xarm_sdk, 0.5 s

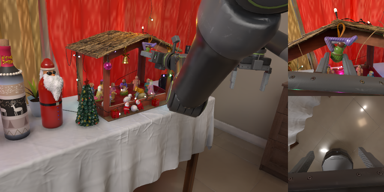R 656 -30 952, 0 0 -100, 0 -100 0, 110. L 775 384 1033, 70 71 4, 70 -68 -21, 32. Camera -167 355 1170, 94 3 -33, 5 -100 7
right.set_servo_cartesian([655.8, -30.1, 952.3, 179.9, 0.1, 0.0])
right.set_gripper_position(850)
left.set_servo_cartesian([775.4, 383.9, 1033.0, -80.4, -77.7, -53.8])
left.set_gripper_position(248)

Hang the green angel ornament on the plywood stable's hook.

right.set_servo_cartesian([655.6, -30.2, 952.3, 179.9, 0.1, 0.0])
left.set_servo_cartesian([774.6, 384.5, 1027.6, -80.5, -77.7, -53.7])
left.set_gripper_position(117)
